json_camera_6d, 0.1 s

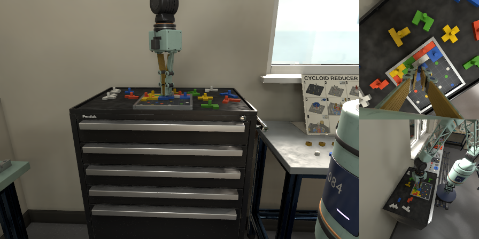R -57 -127 989, 1 95 31, 68 22 -70, 11. Base. Camera 232, 0 -95 -31
{"arm": {"position": [-0.057, -0.127, 0.989], "rotation": [0.737, -0.212, 0.642, 0.676, 0.221, -0.703], "gripper": 0.011}, "base": [0.000, 0.000, 0.000]}

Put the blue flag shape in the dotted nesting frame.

{"arm": {"position": [-0.059, -0.126, 0.990], "rotation": [0.737, -0.213, 0.642, 0.676, 0.224, -0.702], "gripper": 0.000}, "base": [0.000, 0.000, 0.000]}
